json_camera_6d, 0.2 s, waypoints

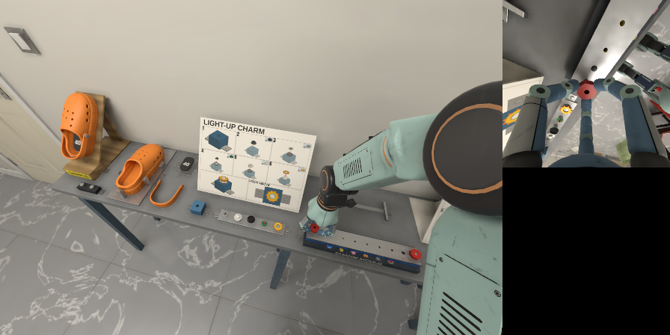R 210 197 697, -1 66 75, -28 72 -64, 25, tips 0 -20 146, 18 10 146, -18 10 146. Base. Camera 730, 0 -65 -76
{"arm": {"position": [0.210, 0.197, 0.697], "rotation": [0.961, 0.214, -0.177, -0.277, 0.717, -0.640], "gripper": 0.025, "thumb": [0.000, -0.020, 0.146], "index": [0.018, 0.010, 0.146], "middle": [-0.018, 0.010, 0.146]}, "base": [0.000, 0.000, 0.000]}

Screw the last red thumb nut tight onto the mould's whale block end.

{"arm": {"position": [0.210, 0.200, 0.700], "rotation": [0.961, 0.214, -0.177, -0.277, 0.717, -0.640], "gripper": 0.010, "thumb": [0.000, -0.012, 0.143], "index": [0.004, 0.002, 0.139], "middle": [-0.006, 0.005, 0.141]}, "base": [0.000, 0.000, 0.000]}
